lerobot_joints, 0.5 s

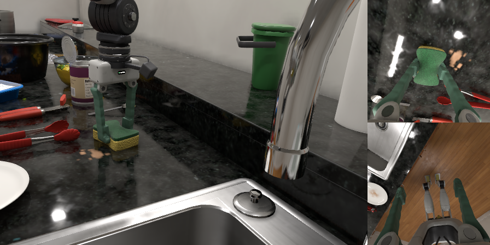R joints 163 1 -97 100 -75 41 -168, 433 16 1185, 0 0 -100, 0 -100 0, 124. L joints -2 117 -5 89 -52 24 73, 436 713 933, -1 1 -100, -50 -87 0, 44. Torso joints 428. Camera 731 99 1213, -21 91 -35, 97 24 6
{"right_j1.pos": 162.6, "right_j2.pos": 1.4, "right_j3.pos": -97.1, "right_j4.pos": 100.4, "right_j5.pos": -75.0, "right_j6.pos": 41.1, "right_j7.pos": -168.1, "right_grip.pos": 100, "left_j1.pos": -1.5, "left_j2.pos": 117.0, "left_j3.pos": -4.8, "left_j4.pos": 88.6, "left_j5.pos": -52.2, "left_j6.pos": 23.6, "left_j7.pos": 73.2, "left_grip.pos": 35, "t1.pos": 428.0}

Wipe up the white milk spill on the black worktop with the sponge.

{"right_j1.pos": 162.6, "right_j2.pos": 1.5, "right_j3.pos": -97.0, "right_j4.pos": 100.6, "right_j5.pos": -75.0, "right_j6.pos": 41.1, "right_j7.pos": -168.0, "right_grip.pos": 100, "left_j1.pos": 3.9, "left_j2.pos": 118.7, "left_j3.pos": -6.6, "left_j4.pos": 89.0, "left_j5.pos": -55.3, "left_j6.pos": 26.2, "left_j7.pos": 72.3, "left_grip.pos": 33, "t1.pos": 428.0}
